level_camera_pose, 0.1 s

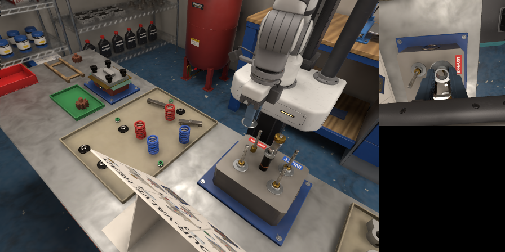R 184 376 443, 0 100 1, 64 0 77, 23. Base. Camera 570, 4 68 73, 100 -6 0
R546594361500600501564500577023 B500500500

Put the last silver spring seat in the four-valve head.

R553593357500600500565500576000
